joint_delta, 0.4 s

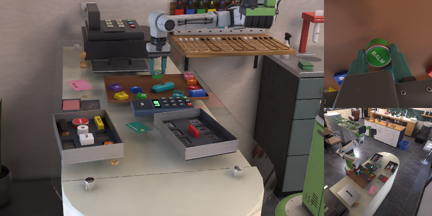R joints 106 76 -98 121 74 -90 103, 609 -365 1059, 0 0 -100, -100 -5 0, 42. Torso joints 586. Base. Camera 951 1457 1660, -18 -90 -38, -98 19 3

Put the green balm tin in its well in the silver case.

R406530528582545474443495 T499 B500500500
